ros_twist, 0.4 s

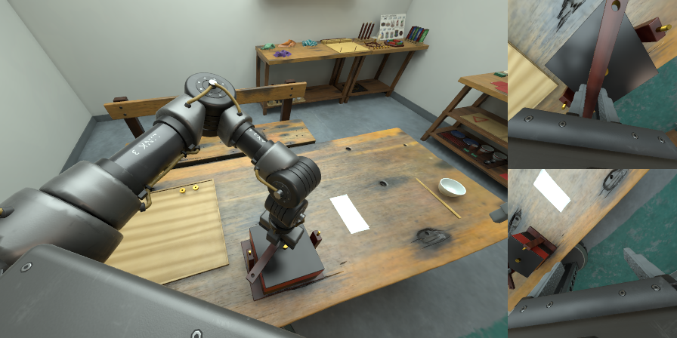R 433 -461 1209, 0 0 -100, 0 -100 0, 110. L 354 13 979, 0 0 -100, -39 -92 0, 23. Base. Head 16 48. Camera 126 22 1548, 64 18 -74, 27 -96 0

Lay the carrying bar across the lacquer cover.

right_twist: {linear: {x: 0.000, y: 0.000, z: 0.000}, angular: {x: 0.00, y: 0.00, z: 0.00}}
right_gripper: {position: 0.110}
left_twist: {linear: {x: 0.031, y: -0.052, z: -0.005}, angular: {x: 0.00, y: -0.01, z: -1.22}}
left_gripper: {position: 0.000}
cmd_vel: {linear: {x: 0.000, y: 0.000}, angular: {z: 0.000}}
head: {pan: 0.00, tilt: 0.00}
